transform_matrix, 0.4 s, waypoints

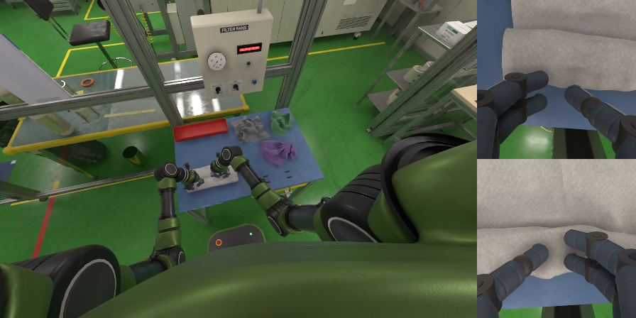R 463 0 859, 0 0 -100, 0 -100 0, 13, tips 0 -16 146, 12 15 147, -12 14 146. L 432 149 871, 1 1 -100, 0 -100 -1, 14, tips 0 16 145, 12 -16 147, -12 -15 146. Base. Camera 95 -14 1734, 45 -11 -88, -23 -97 0
right matrix: 1.000 -0.002 -0.002 0.463 -0.002 -1.000 0.004 0.000 -0.002 -0.004 -1.000 0.859; gripper: 0.013; thumb: 0.000 -0.016 0.146; index: 0.012 0.015 0.147; middle: -0.012 0.014 0.146
left matrix: 1.000 -0.003 0.005 0.432 -0.003 -1.000 0.005 0.149 0.005 -0.005 -1.000 0.871; gripper: 0.014; thumb: 0.000 0.016 0.145; index: 0.012 -0.016 0.147; middle: -0.012 -0.015 0.146
base: 0.000 0.000 0.000

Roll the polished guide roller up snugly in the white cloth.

right matrix: 1.000 -0.002 -0.001 0.463 -0.002 -1.000 0.005 -0.001 -0.001 -0.005 -1.000 0.856; gripper: 0.016; thumb: 0.000 -0.017 0.146; middle: -0.012 0.020 0.149
left matrix: 1.000 -0.003 0.002 0.434 -0.003 -1.000 -0.003 0.149 0.002 0.003 -1.000 0.861; thumb: 0.000 0.016 0.146; index: 0.012 -0.015 0.147
